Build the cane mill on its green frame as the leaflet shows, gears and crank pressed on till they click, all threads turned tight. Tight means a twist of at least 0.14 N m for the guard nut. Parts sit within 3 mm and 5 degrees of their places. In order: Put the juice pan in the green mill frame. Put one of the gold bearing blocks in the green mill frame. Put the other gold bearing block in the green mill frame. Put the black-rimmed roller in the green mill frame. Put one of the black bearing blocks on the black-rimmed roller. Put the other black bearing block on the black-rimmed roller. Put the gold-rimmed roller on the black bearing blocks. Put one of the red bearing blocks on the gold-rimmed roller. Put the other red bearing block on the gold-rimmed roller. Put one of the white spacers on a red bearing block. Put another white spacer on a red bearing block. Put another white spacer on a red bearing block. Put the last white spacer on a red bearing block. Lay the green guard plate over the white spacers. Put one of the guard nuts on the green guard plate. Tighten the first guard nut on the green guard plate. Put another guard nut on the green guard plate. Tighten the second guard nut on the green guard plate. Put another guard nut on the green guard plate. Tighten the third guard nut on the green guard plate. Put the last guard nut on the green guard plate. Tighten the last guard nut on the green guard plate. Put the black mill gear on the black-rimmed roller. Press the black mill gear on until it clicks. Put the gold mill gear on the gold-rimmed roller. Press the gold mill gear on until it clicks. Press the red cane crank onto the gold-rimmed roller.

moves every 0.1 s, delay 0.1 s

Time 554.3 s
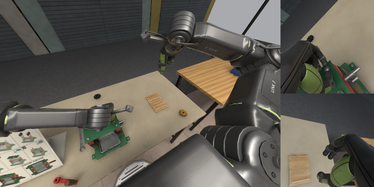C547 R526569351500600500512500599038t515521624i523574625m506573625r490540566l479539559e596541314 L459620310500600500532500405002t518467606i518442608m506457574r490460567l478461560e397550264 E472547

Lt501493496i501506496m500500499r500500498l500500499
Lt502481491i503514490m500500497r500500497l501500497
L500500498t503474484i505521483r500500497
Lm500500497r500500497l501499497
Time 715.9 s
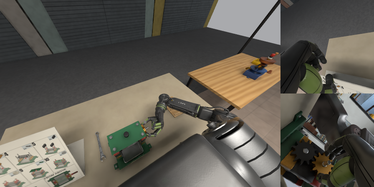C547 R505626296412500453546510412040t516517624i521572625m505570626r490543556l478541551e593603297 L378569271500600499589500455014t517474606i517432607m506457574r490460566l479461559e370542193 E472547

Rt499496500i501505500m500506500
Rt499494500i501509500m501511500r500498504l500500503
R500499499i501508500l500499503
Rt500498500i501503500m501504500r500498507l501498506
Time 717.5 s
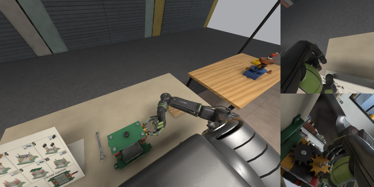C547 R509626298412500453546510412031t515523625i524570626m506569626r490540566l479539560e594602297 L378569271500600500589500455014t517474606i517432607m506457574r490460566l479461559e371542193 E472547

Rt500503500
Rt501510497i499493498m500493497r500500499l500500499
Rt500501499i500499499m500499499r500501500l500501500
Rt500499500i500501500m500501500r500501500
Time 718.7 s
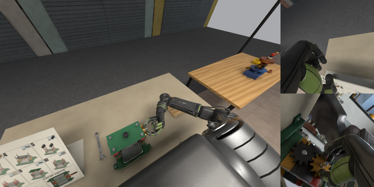C547 R506626296411501453546510412023t515527624i523566625m506565625r490540566l479539559e593602296 L377568271500600499589500455014t517474606i517432607m506457574r490460566l479461559e370542192 E472547

Rt502522493i499490497m500491497r500500497
R493498496t501513496i499492498m500495498r500500497l501501497
Rt500505499i500495499m500502501r500500497
R496499496t500502500i500497500m500504502r500500497l500500498
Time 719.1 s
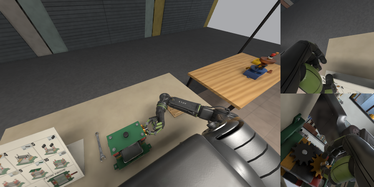C547 R507626296412501453547510412010t515535622i523565624m506557622r490540562l479540555e593602297 L377569271500600499589500455014t517474606i517432607m506457574r490460566l479461559e370542192 E472547

R498499498t500501500i500498500l500500499
R500499499t500501500i499500500m500499500r500500501l500500501
R501499500t500500499i500502500m500498499
Rt500498500i500504500m500500499
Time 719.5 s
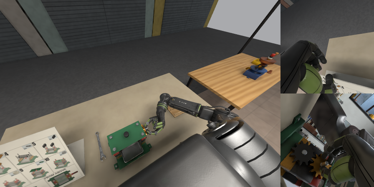C547 R508626297412501453547510412013t515534623i523565625m506559623r490540560l479540555e594602297 L378569271500600500589500455014t517474606i517432607m506457574r490460566l479461559e371542193 E472547

R501499499t500495500i500506500m500504499
Rt500481502i500519501m500520502r500500502l500500502
Rt500477501i500525500m500524502l500499502
Rt500481501i500517500m500520502r500500502l500499502
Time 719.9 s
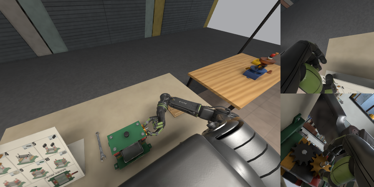C547 R508626297412500453547510412037t515522624i523578626m506571624r490540562l479540556e594602297 L378569271500600500589500455014t517474606i517432607m506457574r490460566l479461559e371542193 E472547

Ri500503500m500510501r500500502l500500502
Rt500496500
Rt500498500r500500502l500500502
R499499499m500501500
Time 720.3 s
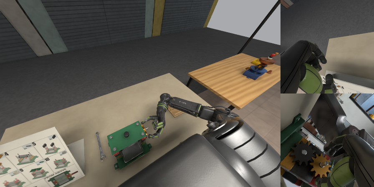C547 R508626297412500453546510412063t515508624i523587626m506585625r490540565l478539559e594602297 L378569271500600500589500455014t517474606i517432607m506457574r490460566l479461559e371542193 E472547

R496499497
R494499495
R494499495
R495499497
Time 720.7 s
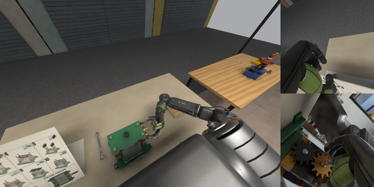C547 R506626296412500453547510412064t515507624i523587626m506586625r490540566l478539560e593603297 L378569271500600500589500455014t517474606i517432607m506457574r490460566l479461559e371542193 E472547

R498499498
hold
Rt500505500i500496500m500495500
Rt500506500
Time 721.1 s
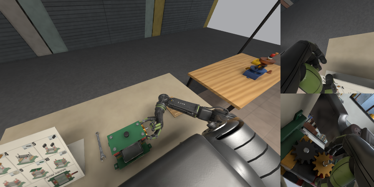C547 R505626296412500453546510412064t515507624i523586626m506586625r490540566l478539560e593603297 L378569271500600500589500455014t517474606i517432607m506457574r490460566l479461559e371542193 E472547

Ri500496500m500495500
Rt500504500i500495500m500495500
Rt500504500m500495500
Rt500504500i500495500m500495500
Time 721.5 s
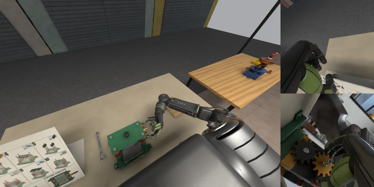C547 R505626296412500453546510412052t515513624i523580626m506579625r490540566l478539560e593603297 L378569271500600500589500455014t517474606i517432607m506457574r490460566l479461559e371542193 E472547

Rt500499500i500495500m500495500
Ri500495500m500495500
Ri500494500m500495500
Ri500494500m500498500
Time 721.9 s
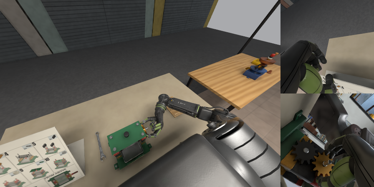C547 R505626296412500453547510412047t515512624i523575626m506573625r490540566l478539560e593603297 L378569271500600500589500455014t517474606i517432607m506457574r490460566l479461559e371542193 E472547

Rt500507499i500497499m500498499
Rt501522497i499492498m500492497r500501498l501500498
Rt503534492i499486496m499486495r500500497
Rt503536490i499483495m499484494l501500497
Rt503535490i498480495m499481494r500500497
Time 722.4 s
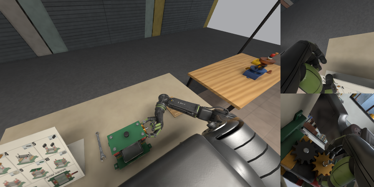C547 R505626296412500453546510412041t515516624i523573625m506572625r491540564l479539558e593603297 L378569271500600500589500455014t517474606i517432607m506457574r490460566l479461559e371542193 E472547

R502499500r500500497l501500497
R503499501t503535490
R504499501r499500497l500500498
R504499501i499482495l500500498
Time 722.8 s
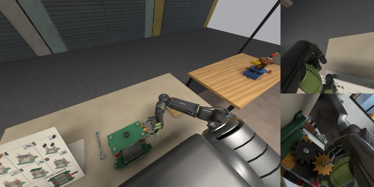C547 R505626296412500453547510412039t515516624i523571625m506570625r491540561l480539555e593603297 L378569271500600500589500455014t517474606i517432607m506457574r490460566l479461559e371542193 E472547

R504499501
R503499501r500501498l500501498
hold
hold
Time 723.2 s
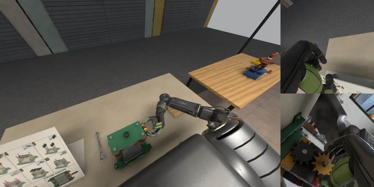C547 R507626297412500453546510412039t515516624i523571625m506570625r490540558l479539553e594602297 L378569271500600500589500455014t517474606i517432607m506457574r490460566l479461559e371542193 E472547

R503499501
R507499503r500501499l500501499
R510499504
R511500505
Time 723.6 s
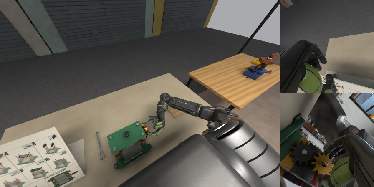C547 R508626297412500453546510412039t515516624i523571625m506570625r490541557l479540552e594602297 L378569271500600500589500455014t517474606i517432607m506457574r490460566l479461559e371542193 E472547

R511500505t502536489r500502499l500501499
R512499505
R511499505
R510499504
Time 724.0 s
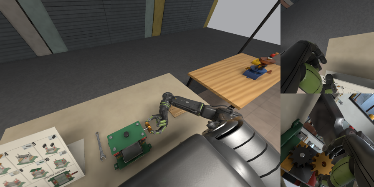C547 R513627300412500453546510412039t515516624i523571625m507570625r490543556l478542551e596600297 L378569271500600500589500455014t517474606i517432607m506457574r490460566l479461559e371542193 E472547

R508499502
R505499501
hold
hold
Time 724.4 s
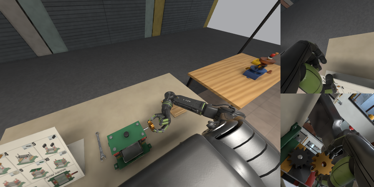C547 R516627302412500453546510412039t515516624i523571625m507570625r490543556l478542551e597598297 L378569271500600500589500455014t517474606i517432607m506457574r490460566l479461559e371542193 E472547

hold
R498498498
R496497497501501500500
R494497496
R494498495
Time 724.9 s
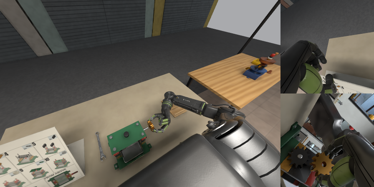C547 R515626301411501454546511412039t515516624i523571625m507570625r490543556l478542551e597598297 L378569271500600500589500455014t517474606i517432607m506457574r490460566l479461559e371542193 E472547

R494498495
R493498495
R493499495
R494499495
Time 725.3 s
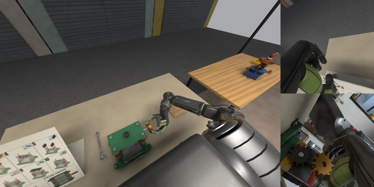C547 R512626300411501454546511412039t515516624i523571625m507570625r490543556l478542551e596599297 L378569271500600500589500455014t517474606i517432607m506457574r490460566l479461559e371542193 E472547

R494498496
R495498496
R497499497
R498499498
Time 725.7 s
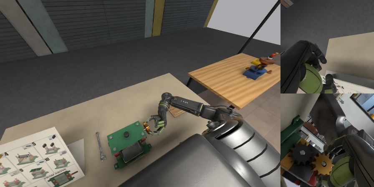C547 R509626298411501454546511412039t515516624i523571625m507570625r490543556l478542551e595600297 L378569271500600500589500455014t517474606i517432607m506457574r490460566l479461559e371542193 E472547

hold
hold
R500499499
R499500499500500501500
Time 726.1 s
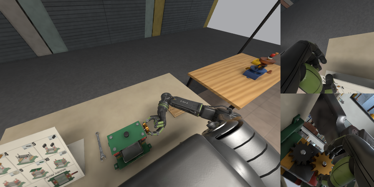C547 R509626298411501454546511412039t515517624i523571625m507570625r490543556l478542551e595601297 L378569271500600500589500455014t517474606i517432607m506457574r490460566l479461559e371542193 E472547

R498500498t501536489r499500500
R497499497500500501500
R495499496
R494499496
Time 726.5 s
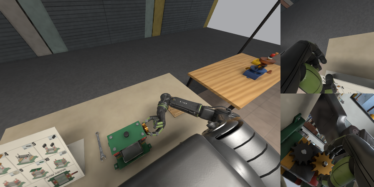C547 R508626297411500454546511412039t515517624i523571625m507570625r490543556l478542551e594602297 L378569271500600500589500455014t517474606i517432607m506457574r490460566l479461559e371542193 E472547

R496498497
R497498497
hold
hold
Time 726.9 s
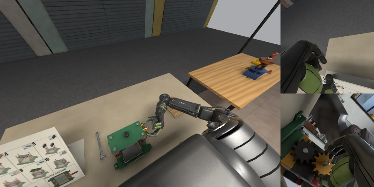C547 R506626296411500454546511412039t515517624i523571625m507570625r490543556l478542551e594602297 L378569271500600500589500455014t517474606i517432607m506457574r490460566l479461559e371542193 E472547

hold
R499498498t504550479i498475492m499475488l500500501
R498498498t506556473i497471490m498472486
R498498497t506558470i497468488m497468484
R498499498t504546481i497476492m495475489
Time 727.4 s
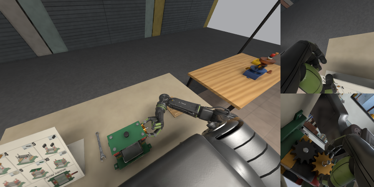C547 R505626296411500454546511412037t514518624i524570625m510570625r490543556l478542551e593603297 L378569271500600500589500455014t517474606i517432607m506457574r490460566l479461559e371542193 E472547

Rt502517497i497493498m496491497
Rt504499500i497504500m498500499
Rt503496500i499505500m499503500
Rt501495500i499506500m500504500
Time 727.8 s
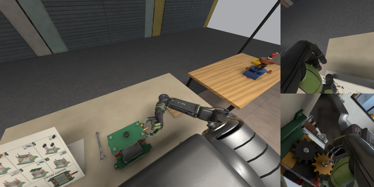C547 R505626296411500454546511412039t513517624i525571625m510571625r489543556l477542551e593603297 L378569271500600500589500455014t517474606i517432607m506457574r490460566l479461559e371542193 E472547

Rt500493500i499510500m499511500r500498503l501498502
Ri498510500m498511500r500498506l501499503
Rt500499500m497510500r500499504l501498505
Rt500502500i500501500m496506500r500500502
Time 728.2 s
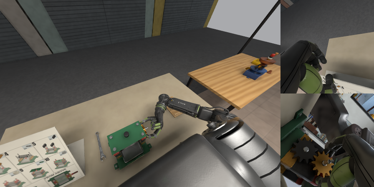C547 R505626296411500454546511412056t515510624i524582625m509580625r490541559l478540553e593603297 L378569271500600500589500455014t517474606i517432607m506457574r490460566l479461559e371542193 E472547

R505500501i501498500m496503500r500500502l500500502
R509500503t500502500l500500502
R510499504i500498500m500497500r500500502
R508499503m502496500r500500502l501500502
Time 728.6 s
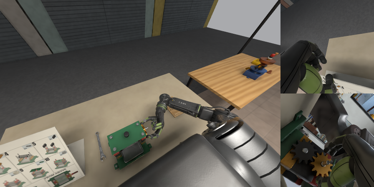C547 R507626297411500454546511412058t515512624i524582625m504586625r490541562l478540557e594602297 L378569271500600500589500455014t517474606i517432607m506457574r490460566l479461559e371542193 E472547

Rr500500502
Rm501498500r500500502l501500501
Rt500506500i500494500m500495500r500499502
Rt500512500i500488500m500488500
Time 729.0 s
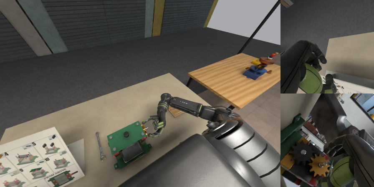C547 R508626298411500454546511412055t515512624i524581625m506582625r490541565l479540559e595601297 L378569271500600500589500455014t517474606i517432607m506457574r490460566l479461559e371542193 E472547

Rt500512500i500488500m500488500l500500501
Rt500510500i500495500m500489500
Rt500502500i500496500m500495500
Rt500502500i500497500m500497500
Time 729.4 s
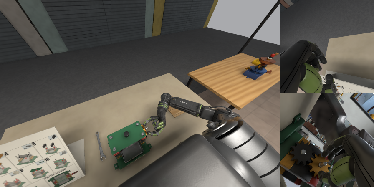C547 R508626298411500454546511412030t515524624i524569625m506569625r490540566l478539560e595601297 L378569271500600500589500455014t517474606i517432607m506457574r490460566l479461559e371542193 E472547

Rt501504499i500496499m500498499l501500499
Rt502520494i499490497m500490496r500501498l501500498
Rt501506499i499497499m500497499r500500499l500500499
R499499498t501515495i499492498m500493498r500500498l500500498
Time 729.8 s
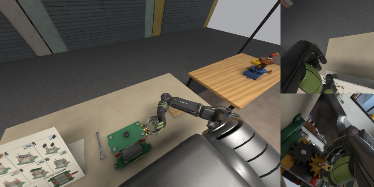C547 R508626298411500454546511412016t516532623i524563624m506563624r490540566l479539559e595601297 L378569271500600500589500455014t517474606i517432607m506457574r490460566l479461559e371542193 E472547

R497500497t499490503i501506502m500506503r500500501l500500501
R494499495t499488503i501506502
R493499494t500486504
R491499494t500487503i501507502m500505502
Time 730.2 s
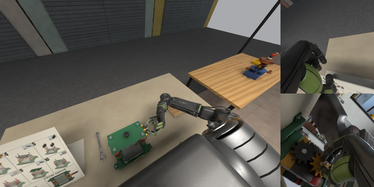C547 R507626297411500454546511412012t515534623i523560624m506562624r490540565l479539559e594602297 L378569271500600499589500455014t517474606i517432607m506457574r490460566l479461559e371542193 E472547

R489499493t500487503i501508502m500506502
R488498493t500486502i501509502
Rt500485502i501510502m501507502
Ri501511502
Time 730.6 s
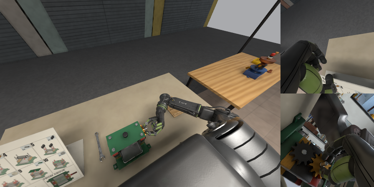C547 R506626296411500454545511412015t515532624i523561624m506563624r490540566l479540559e592602296 L377568271500600499589500455014t517474606i517432607m506457574r490460566l479461559e369542192 E472547

Rt501485502i501511502m501507502
Rt501486502i502511503m501507503
Rt502488502i502511503
Rt501505499i501504501m500501501
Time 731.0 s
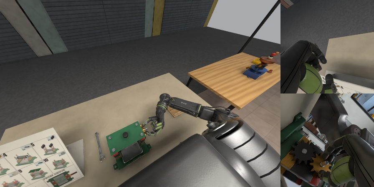C547 R506626296411500454545511412024t514525624i523563624m506565624r490540566l479540559e593602296 L377568271500600499589500455014t517474606i517432607m506457574r490460566l479461559e369542192 E472547

R493499495t502516496i500498500m500496499r500500497l500500498
R496499496t502520495i500497499m499495498r500500498
R499499498t501508498i500503501m500501500
R501499499t501492501i500514502m500515502r500500501l501500501
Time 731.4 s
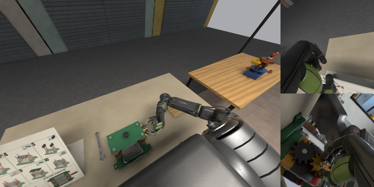C547 R507626297411500454546511412019t515528624i523564624m506561623r490540564l478540558e594602297 L377569271500600500589500455014t517474606i517432607m506457574r490460566l479461559e370542192 E472547

Rt500480500i501521501m500523502r500500502
Rt500478501i501523501m500519501
Rt500486500i500516500m500512500l500500501
Ri500504500m500504500
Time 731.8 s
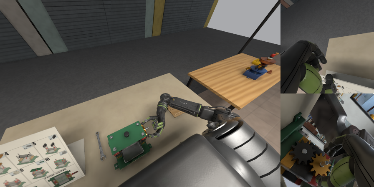C547 R507626297411500454546511412060t515510625i524585626m506584625r490540566l479540559e594602297 L378569271500600500589500455014t517474606i517432607m506457574r490460566l479461559e371542193 E472547

hold
Ri500498500
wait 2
R498499498
R495499496
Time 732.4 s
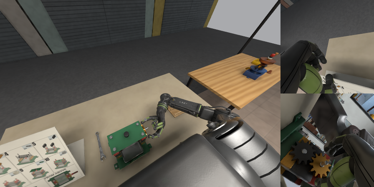C547 R507626297411500454546511412064t515507625i524586626m506587625r490540566l479539559e594602297 L378569271500600500589500455014t517474606i517432607m506457574r490460566l479461559e371542193 E472547

R493499495
R494499496
R497499497
hold
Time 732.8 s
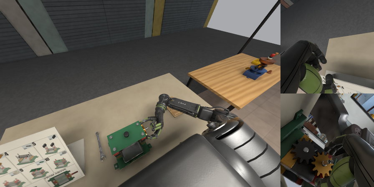C547 R505626296411500454546511412064t515507625i524586626m506587625r490540566l479539559e593603297 L378569271500600500589500455014t517474606i517432607m506457574r490460566l479461559e371542193 E472547

Rt500505500i500496500m500495500
hold
Ri500495500m500495500
Rt500504500i500495500m500495500
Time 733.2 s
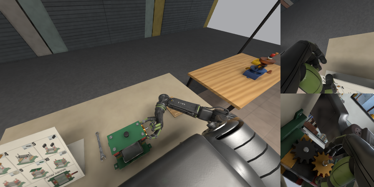C547 R505626296411500454546511412057t515511625i524583626m506582625r490540566l479539559e593603297 L378569271500600500589500455014t517474606i517432607m506457574r490460566l479461559e371542193 E472547

Rt500504500i500495500m500495500
Rt500504500i500495500m500495500
Rt500504500i500495500m500495500
Rt500499500i500495500m500496500
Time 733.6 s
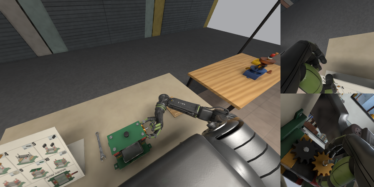C547 R505626296411500454546511412048t515514625i524577626m506577625r490540566l479539559e593603297 L378569271500600500589500455014t517474606i517432607m506457574r490460566l479461559e371542193 E472547

Ri500494500m500495500
Ri500494500m500501500
Ri500494500
Rt501514498i499494498m500494498r500500499l500500499
